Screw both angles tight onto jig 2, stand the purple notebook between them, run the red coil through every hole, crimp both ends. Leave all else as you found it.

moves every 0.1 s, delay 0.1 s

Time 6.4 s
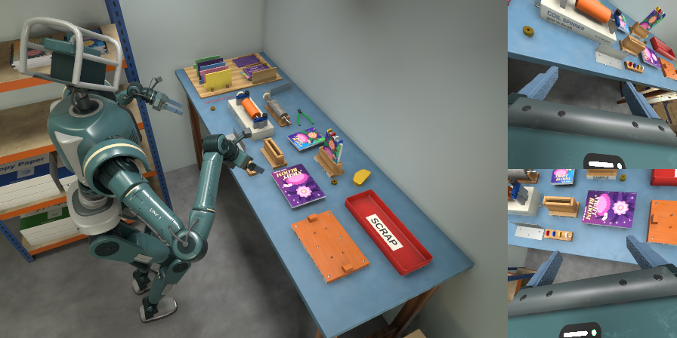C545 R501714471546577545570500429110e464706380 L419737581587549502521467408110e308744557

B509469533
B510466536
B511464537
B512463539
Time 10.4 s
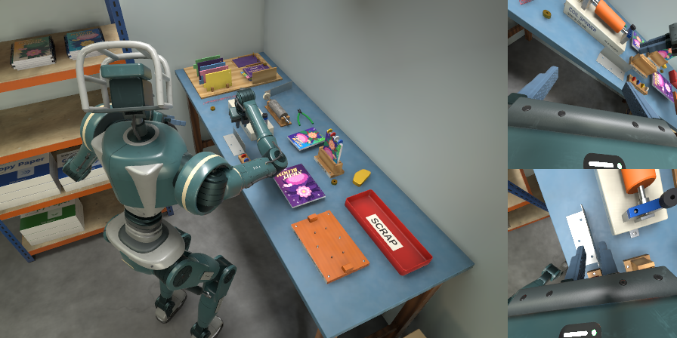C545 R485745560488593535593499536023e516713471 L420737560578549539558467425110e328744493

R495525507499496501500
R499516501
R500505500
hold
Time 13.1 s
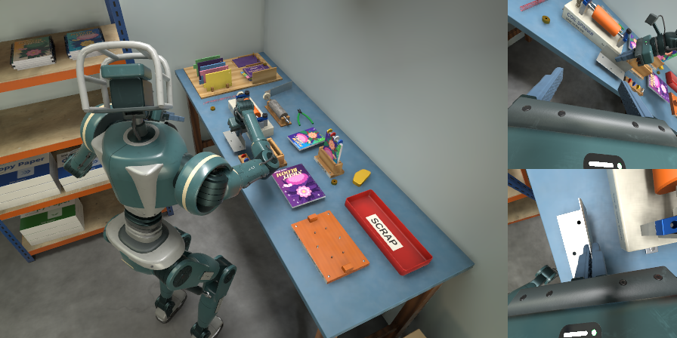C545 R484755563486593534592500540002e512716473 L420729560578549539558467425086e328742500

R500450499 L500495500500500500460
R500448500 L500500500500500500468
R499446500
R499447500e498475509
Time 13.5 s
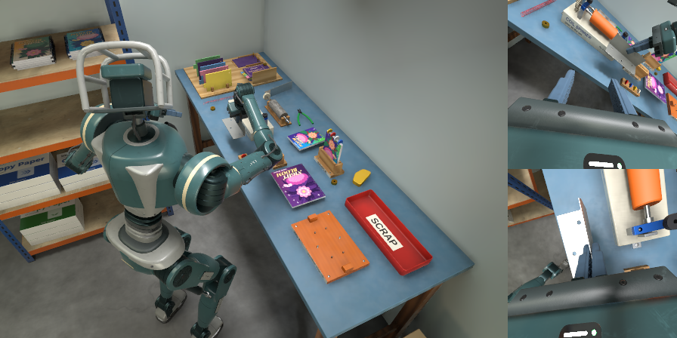C545 R485735563486593534592500539002e514705476 L420727560578549539558467425050e328742501

R499451500
R500461500500499500500
R500472500
R500486499
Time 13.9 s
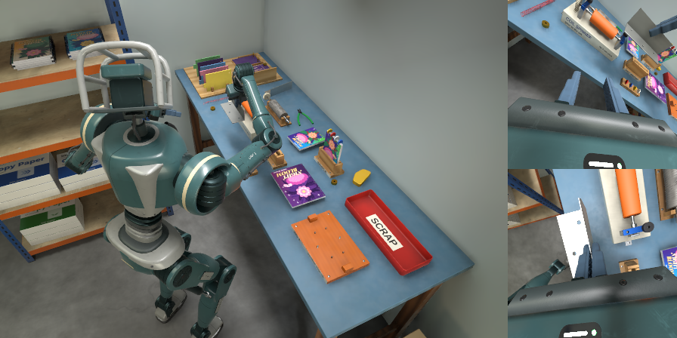C545 R484716563485593534592500540002e513696480 L420727560578549539558467425041e328742501

hold
hold
hold
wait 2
B502503494
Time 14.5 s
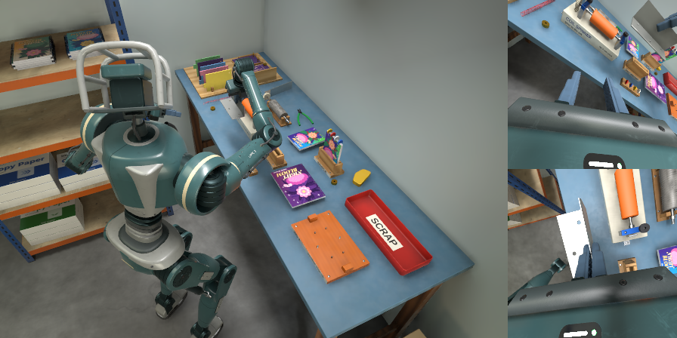C545 R484714563485593534592500540002e513695480 L420727560578549539558467425041e328742501

B506507484
R500500501 B511511471
B516515460
B521519450
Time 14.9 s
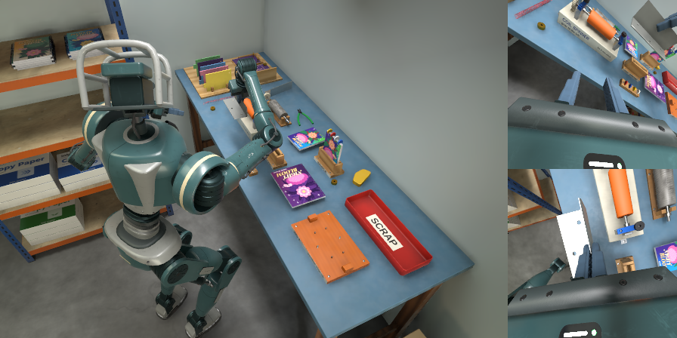C545 R490714563487593535594500535002e515695478 L426727564580549534553467422041e332742513

B524522441
B527525434
B530527427
B532529423
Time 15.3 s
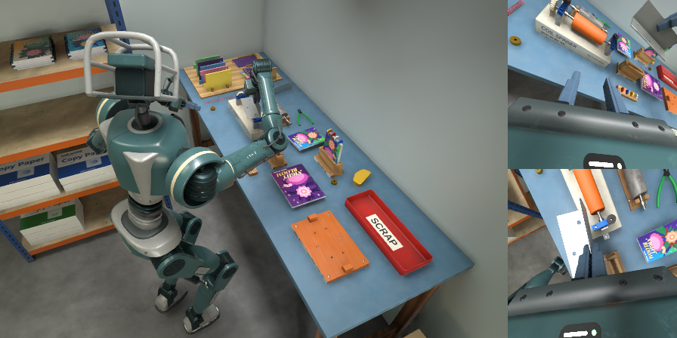C545 R510714562494593537598500518002e519695474 L447727574585549519539467414041e346742543

L500500500 B533530420
B534530419
B533529420
B532528423
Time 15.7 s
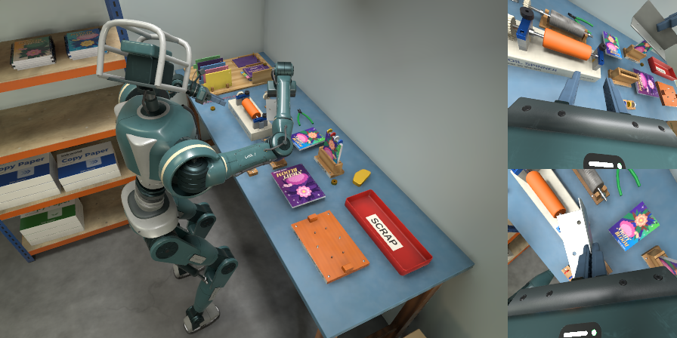C545 R535714556503593537600500494002e523695468 L477727582587549499517467407041e371742575

B530526427
B527524433
B524522441
B520519451
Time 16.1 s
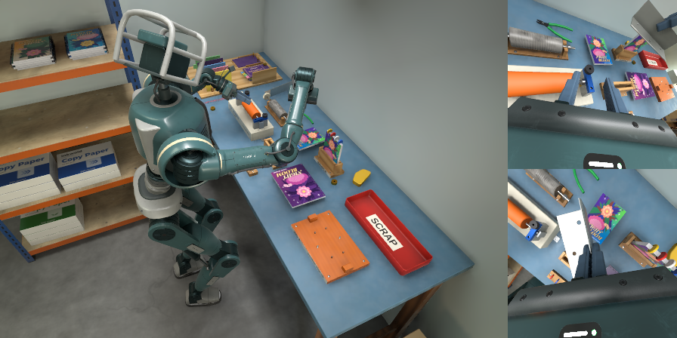C545 R556714545510593536596500473002e526695461 L504727583585549481498467406041e398742597

B515515461
B511511472
B506506484
hold
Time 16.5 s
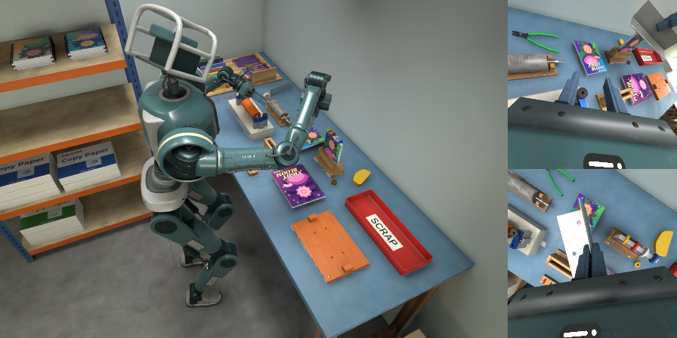C545 R565714538514593534593500463002e526695459 L518727581582549472488467406041e411742605

hold
hold
hold
hold
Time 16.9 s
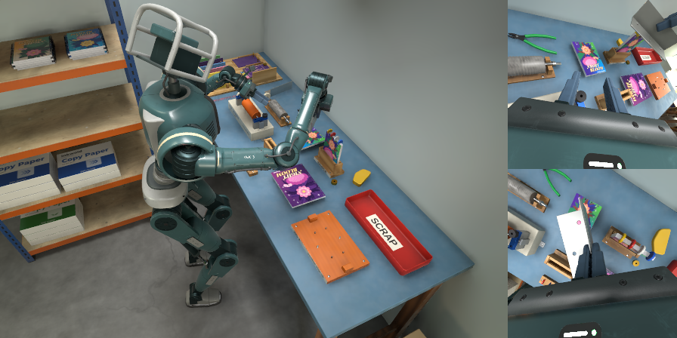C545 R565714537514593534593500463002e526695459 L518727581582549472487467406041e411742605

hold
R500503488500498500500
R500508474499495500500
R500513458499492500500
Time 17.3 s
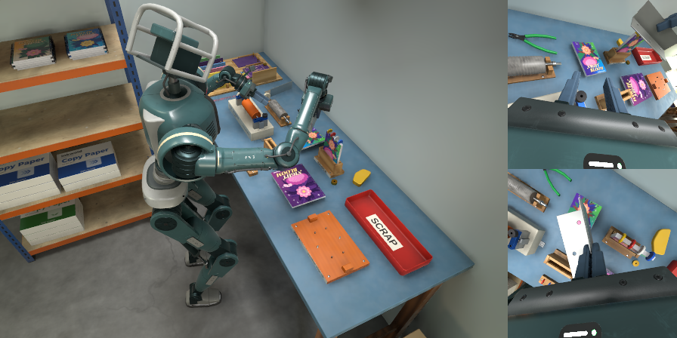C545 R565715534513593534594499465002e527697454 L518727581582549472487467406041e411742605

R499515448499490501500
R499517442499489501500
R499518441499488500500
R499518442499488500500e489517454
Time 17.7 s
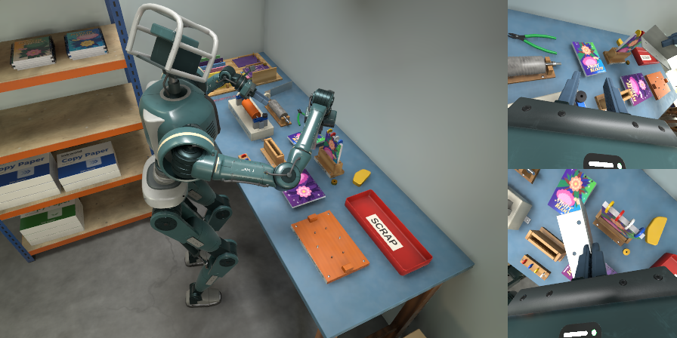C545 R565721513508593535598499479002e525705433 L518727581582549472487467406041e411742605

R499518442499489501500
R500517442499489501500
R500517442499489500500
R500517442500488500500
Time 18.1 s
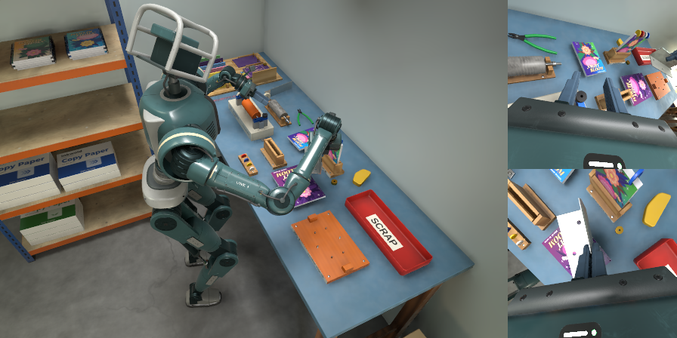C545 R565729488502594535600500496002e519709415 L518727581582549472487467406041e411742605

R500517442500488500500
R500517441500489500500
R500518442500489500500
R500517442500489500500
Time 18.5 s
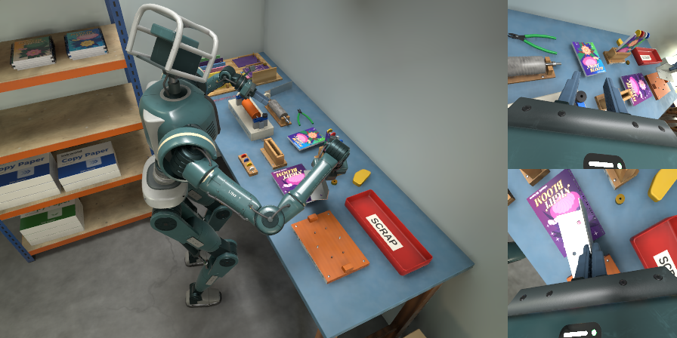C545 R565736463496594535599500512002e510710400 L518727581582549472487467406041e411742605

R500517442500488501500
R500517442501488501500
R500518443501489500500
R500519449501490499500
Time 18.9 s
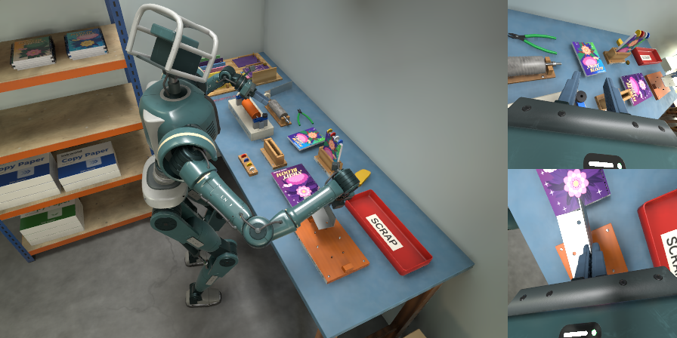C545 R565744439489593535596501529002e502709391 L518727581582549472487467406041e411742605

R500520459500491500500
R500522475500493500500
R500523489500496500500
R500515497
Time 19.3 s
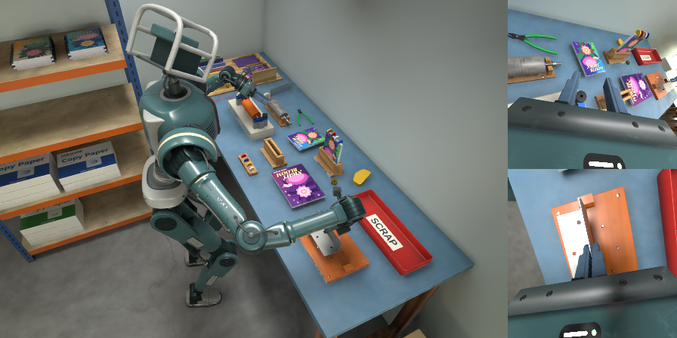C545 R565753424485593535592500540002e500710389 L518727581582549472487467406041e411742605

R500505500
hold
hold
R500500499
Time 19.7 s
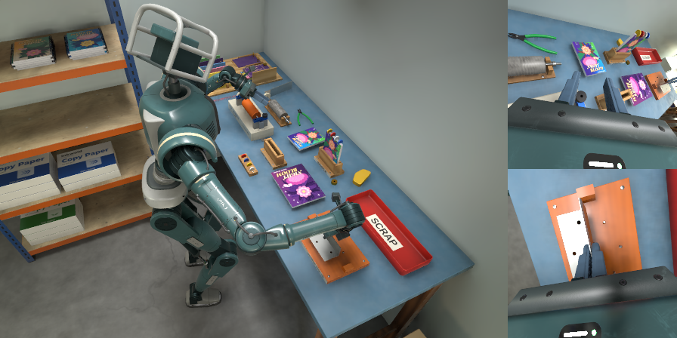C545 R565755424485593535591500540002e500710389 L518727581582549472487467406041e411742605

R501501498
R502502497500499500500
R503502497
R502502497499499500500
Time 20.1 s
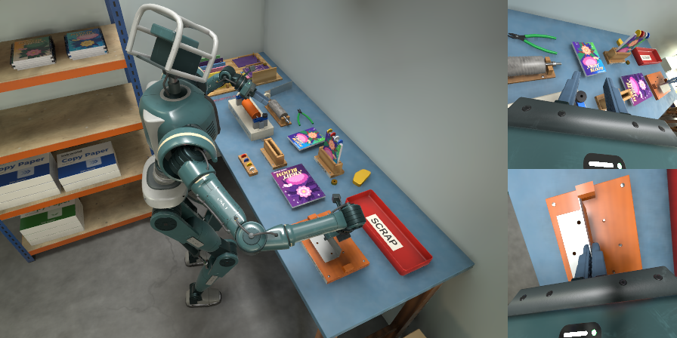C545 R565756422484593534591500541002e500710389 L518727581582549472487467406041e411742605

R501503497
R501505499
R500506500
R500505500
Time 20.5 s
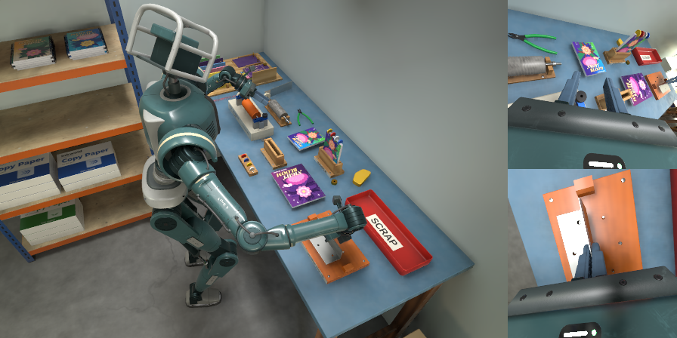C545 R566758422484593534591500542002e500711390 L518727581582549472487467406041e411742605

R500505500
R500505500
R500505500
R500505500
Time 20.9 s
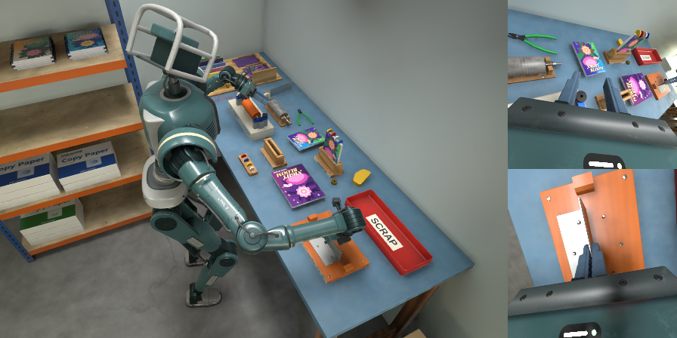C545 R566760422484593534591500542002e500711390 L518727581582549472487467406041e411742605

R500506500
R500499500
hold
hold
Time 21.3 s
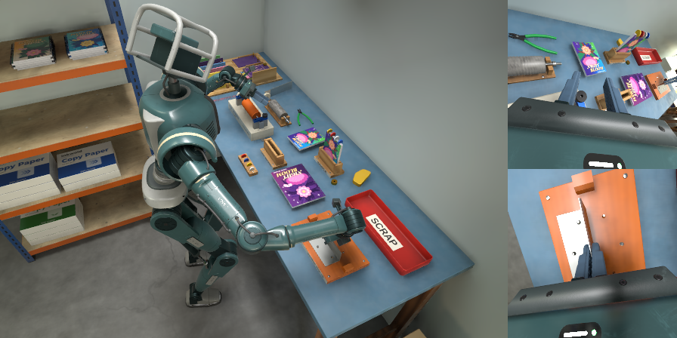C545 R566761422484593534591501542002e500711390 L518727581582549472487467406041e411742605

hold
hold
hold
L503502512500498503483
R499500500500500500520 L506505526501496506500
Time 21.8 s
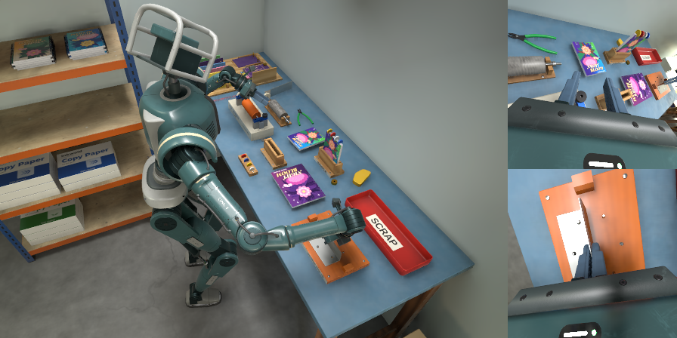C545 R566761422484593534591500542002e500711390 L518727583582550472489467406040e411741606

L510508542502493510500
R500498500 L512509552502492513500
R500487499 L513510558502490514500
R500474501500501500518 L513511560502490514500
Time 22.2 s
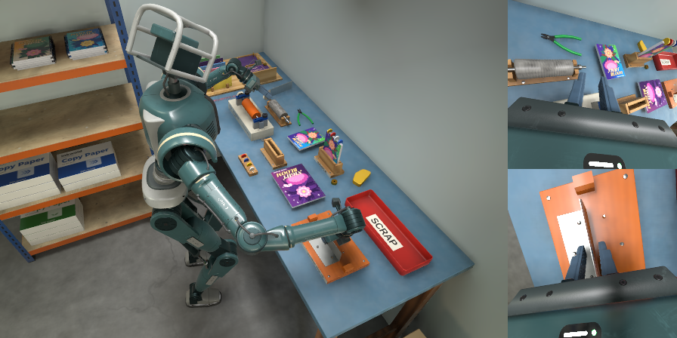C545 R565759422484593534591501542022e500711390 L523731603575564483505469405024e417734615

R498463505499507499500 L513511560503489513500
R496459510499516498500 L513510559503489513500
R493461518499530496500 L512509556503489512500
R491465525500542495500 L511508552503490512500
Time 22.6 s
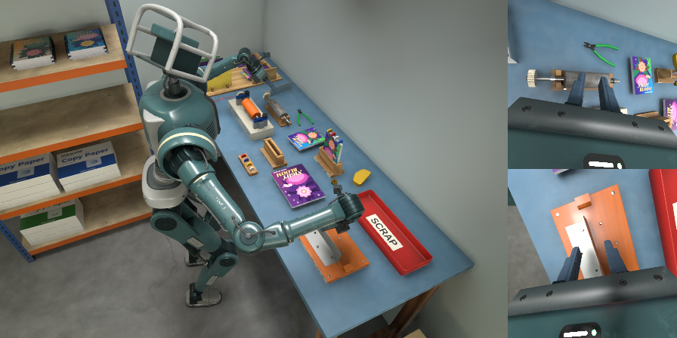C545 R564743426496594534598497519040e496706385 L529736628562578496525475406024e425722625

R489467529503548494500 L510508550504490511500e522478512
R489466530507549493500 L510508550504490510500e526484508
R489466530511548493500 L510509549504490510500e530489504
R489466529515547493500 L510509549504490510500e534492501
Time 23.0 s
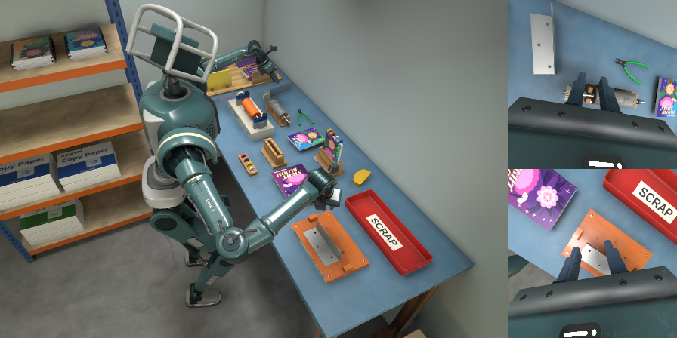C545 R560728438530590532587488451040e487701377 L533740649549587508541485410024e436714629

R490466528517545493500 L510509548504490510500e538495497
R491470524517538493500 L509513542504491509500
R493476519516529494500 L508519534504492508500
R495486511511517496500 L505524521503494506500
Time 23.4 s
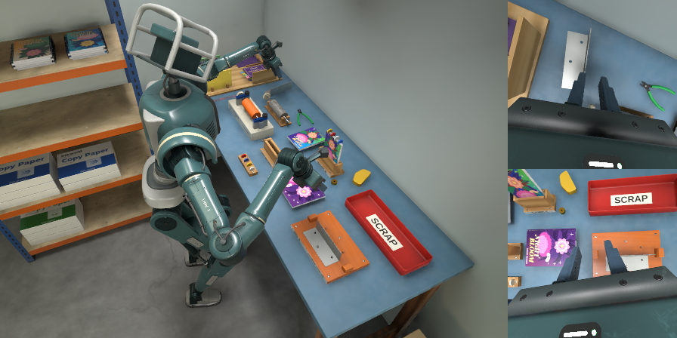C545 R556715448556578527547497412040e485699375 L536745667535592518554496416024e451712627

R498495504505507499500 L503525510502496504500
L502518502502498502500
hold
R500500500
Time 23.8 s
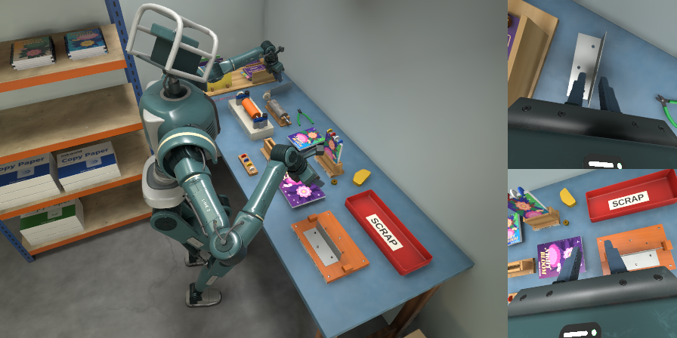C545 R556714449559576527541501409040e485699376 L537752670531593522557500418024e454714626

hold
L501501500
L505506500
L509512501499501500500
L511519502499501501500
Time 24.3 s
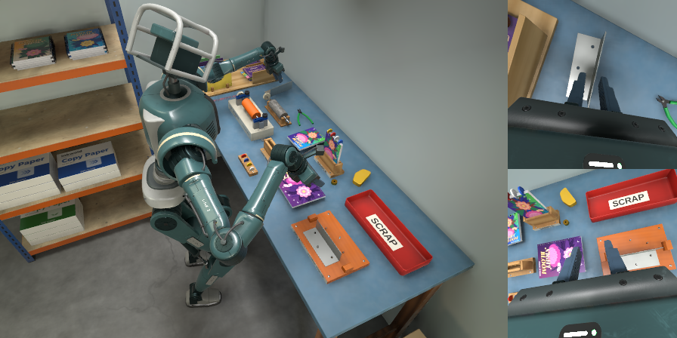C545 R556714449559576527541501409040e485699376 L538754670531593521557500418024e456714625

L511523502
L508523500
L503520500
L500513500
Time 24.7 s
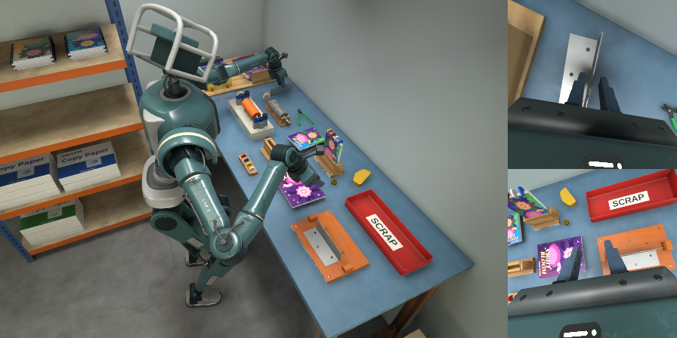C545 R556714449559576527541501409040e485699376 L542762670530593520556500417024e460716622

hold
hold
L500500500500500500476
hold
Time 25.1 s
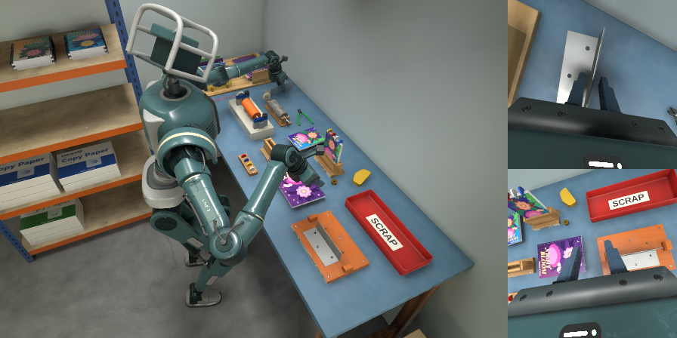C545 R556714449559576527541501409040e485699376 L542765670530593521556500417023e460717622

hold
hold
hold
hold
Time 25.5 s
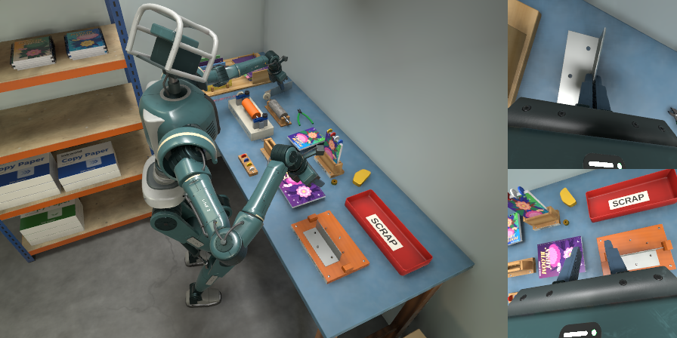C545 R556714449559576527541501409040e485699376 L542765670530593521556500417003e460717622

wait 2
L500489500
L500476500
R500500500 L500464501
L500459500
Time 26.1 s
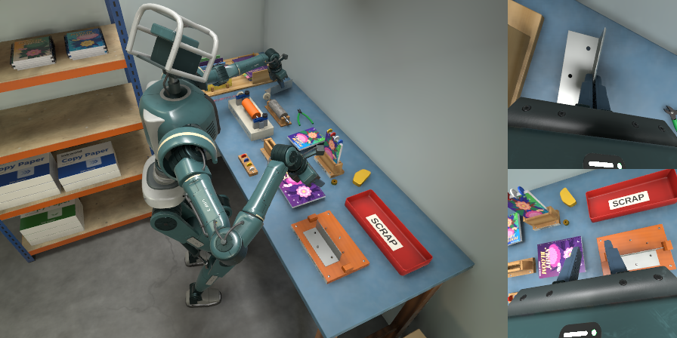C545 R556714449559576527541501409040e485699376 L542759671530593521556500417003e460714623

L500452500
L500450499e506485503
L499458499
L500471500
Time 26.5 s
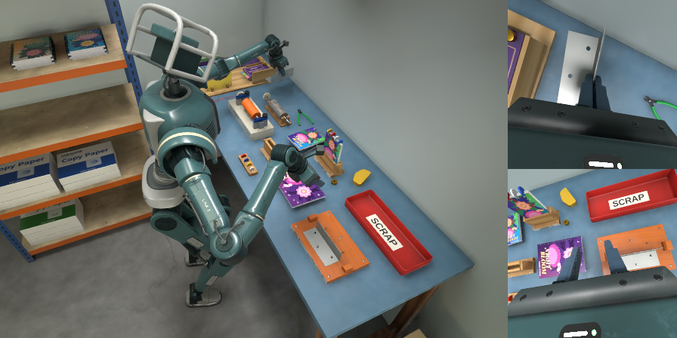C545 R556714449559576527541501409040e485700376 L542739670530593521556500417003e462708625

L500485500
L500495500
hold
hold
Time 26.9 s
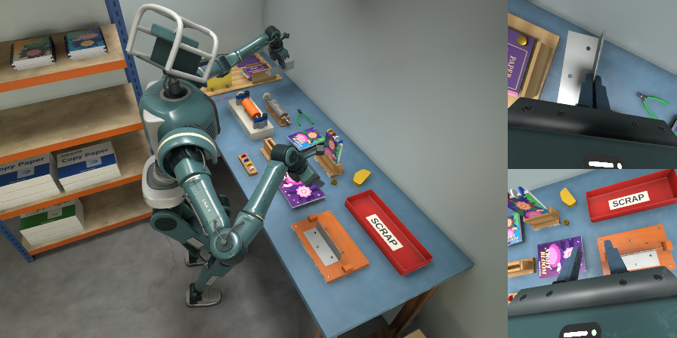C545 R556714449559576527541501409040e485700376 L542733670530593521556500417003e463706625

hold
B500498500
B501495500
B501491500
B502487500
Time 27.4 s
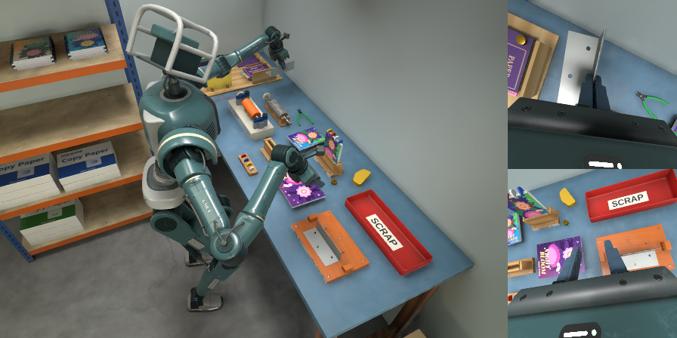C545 R556714447559576527541501409040e486700374 L543734669530593521556500417003e463706623

B502483500
B503479500
B503476500
B504473500
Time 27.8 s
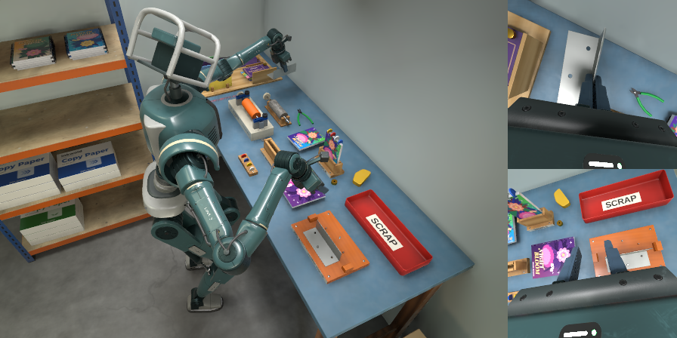C545 R559714439559576527541501409040e488700366 L545734661530593521556500417003e466706615

B504470500
B504468500
B505466500
B505464500
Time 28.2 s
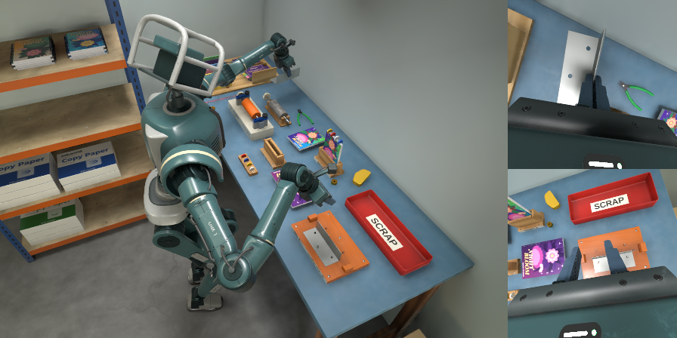C545 R563714426559576527541501409040e492700353 L549734648530593521556500417003e470706602

B505462500
B505461500
B505461500
B505460500
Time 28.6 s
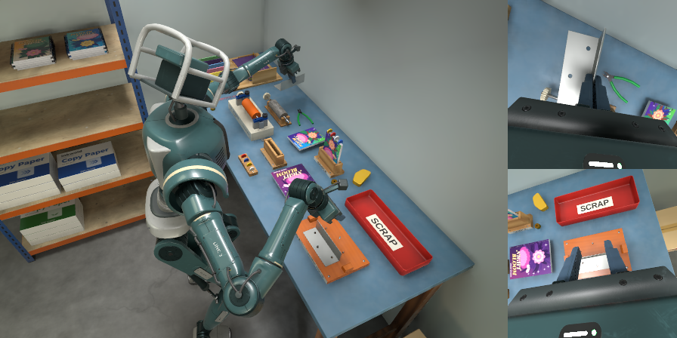C545 R568714411559576527541501409040e497700337 L554733632530593521556500417003e474706587

B506460500
B506460500
B505462500
B505463500
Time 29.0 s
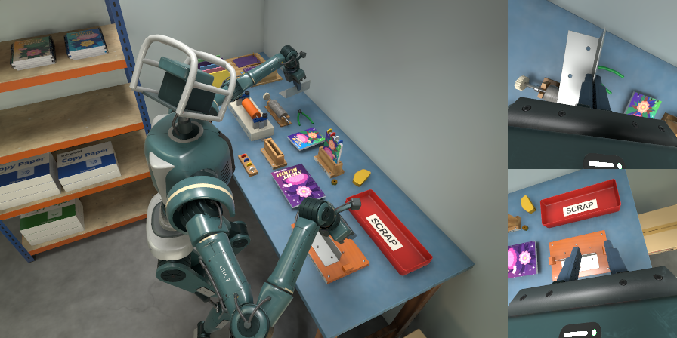C545 R573714394558576527541501409040e502700321 L559734616530593521556500417003e479706570

B505464500
B505466500
B504468500
B504471500
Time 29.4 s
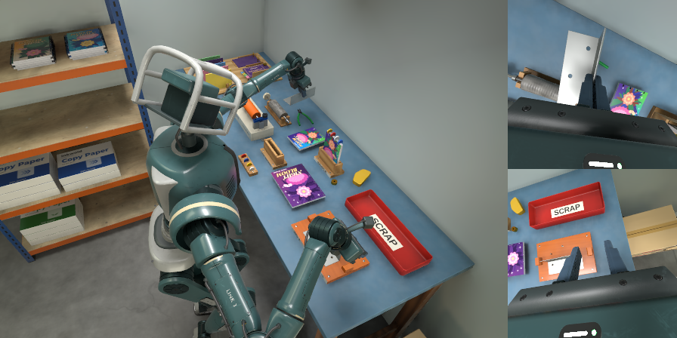C545 R577714380558576527541501409040e506700307 L563734602530593521556500417003e484706556

B503474500
B503477500
B503480500
B502483500
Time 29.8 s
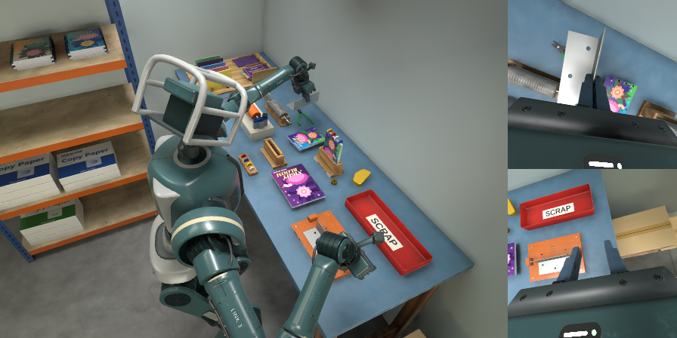C545 R580714371559576527541501409040e509700297 L566733592530593521556500417003e487706547

B501487500
B501491500
hold
hold
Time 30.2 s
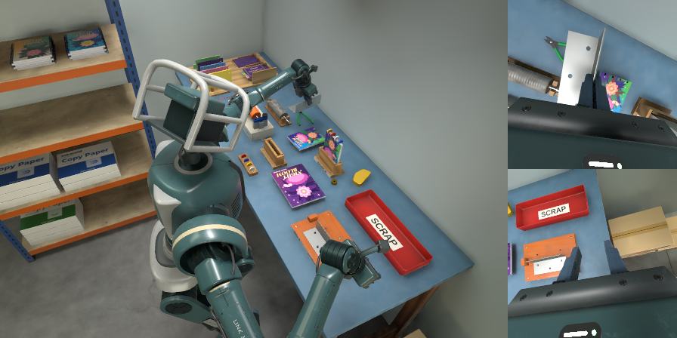C545 R581714367559576527541501409040e510700293 L567733588530593521556500417003e488706543

hold
hold
hold
hold
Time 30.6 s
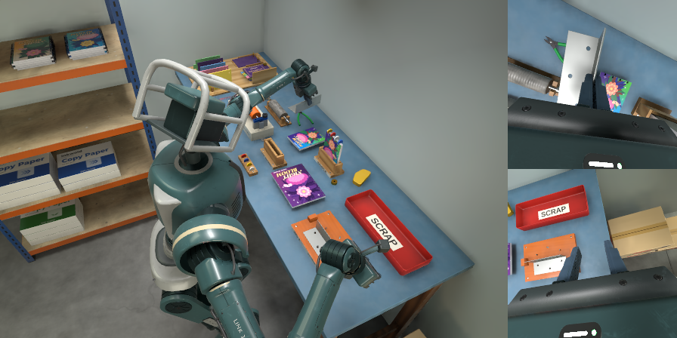C545 R581714367559576527541501409040e510700294 L567734588530593521556500417003e488706543

hold
L495495489500503501500
L489489476500507502500
L483483462500511503500
L479479451500514504500
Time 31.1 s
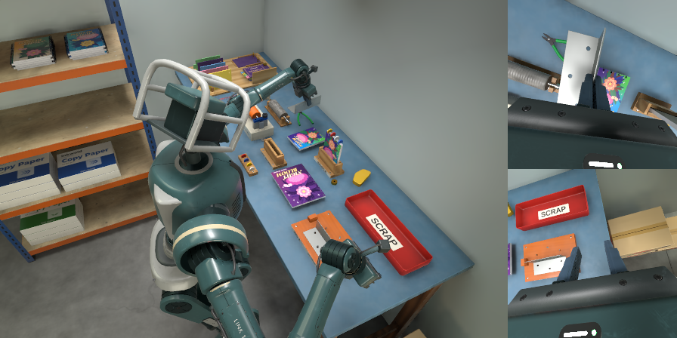C545 R581714367559576527541501409040e510700294 L564731582530594519551501414003e482707545

L476477446499516504500
L476476445499517503500e475488510
L478478443499516503500e477482510
L480481441499515504500e483480508
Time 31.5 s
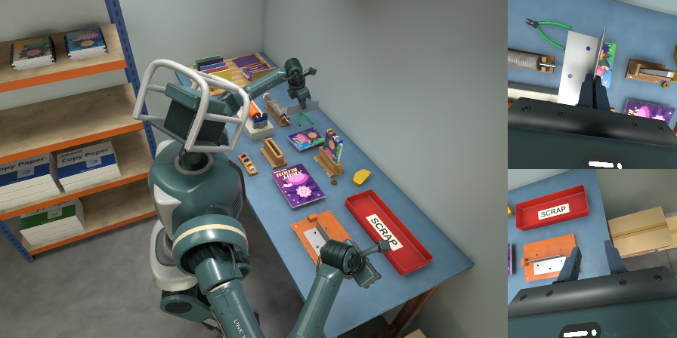C545 R581714367559576527541501409040e510700294 L555721560529595512530503405003e471703549

L485486439499516503500e492483505
L491490437498518503500e502489502
L496495436498518503500e513492499
L500497435499518502500e519495497
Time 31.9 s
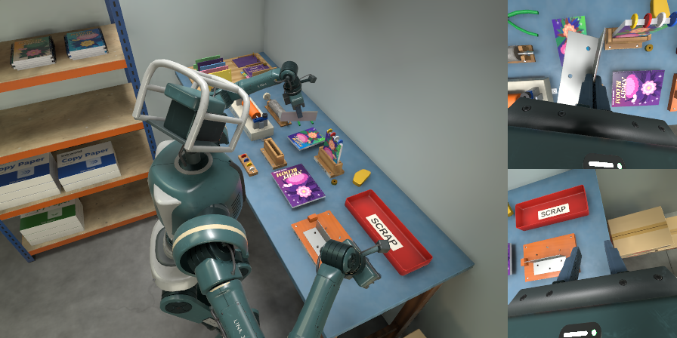C545 R581714367559576527541501409040e510700294 L549716534527596504507502400003e471698550

L503499435499517501500e525494495
L503500435498517501500e530496492
L503500435498516501500e533496490
L503499435498516501500e535495488
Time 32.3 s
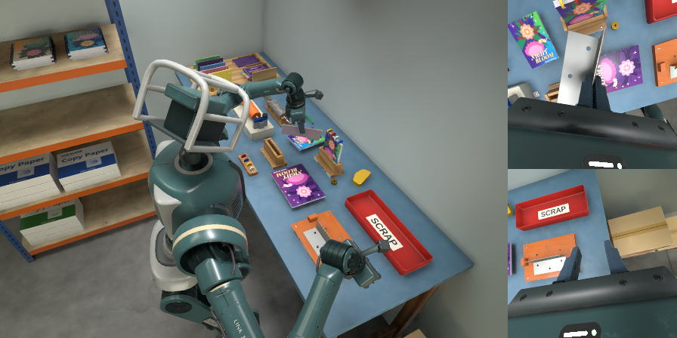C545 R581714367559576527541501409040e510700294 L550716507525597496482501402003e483696547

L504499436498516500500e537493485
L504500436498517500500e539495481
L503500436498517499500e540497477
L503500436498517499500e539493475
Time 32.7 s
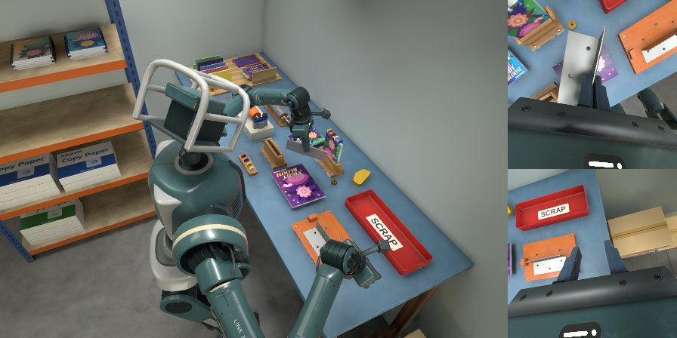C545 R581714367559576527541501409040e510700294 L551716480522597489460499409003e499694539

L505502436498517499500e539495471
L508505437498518499500
L513514441498518498500
L518523446497517498500
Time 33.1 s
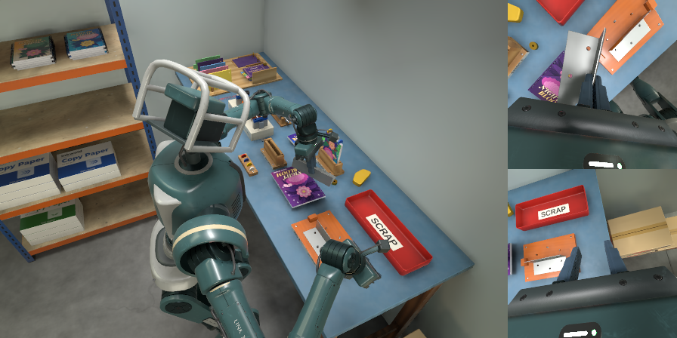C545 R581714367559576527541501409040e510700294 L553718454520596481438497422003e515694525

L524532454497516497500
L528539461497516497500
L530543466498516497500
L530544469498515496500
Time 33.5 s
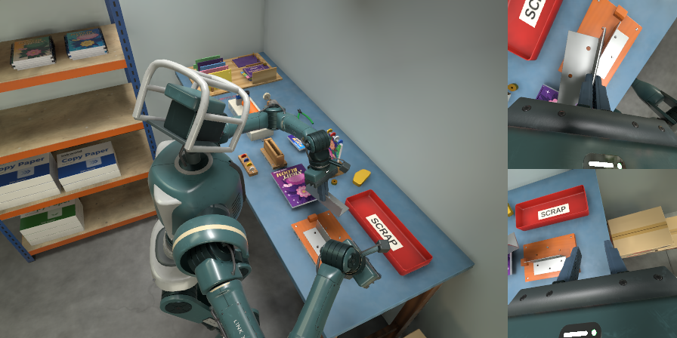C545 R581714367559576527541501409040e510700294 L563732434517595473421497439003e523702513

L526542473498514496500
L519539477498513497500
L508533484498509498500
L499527492499504498500
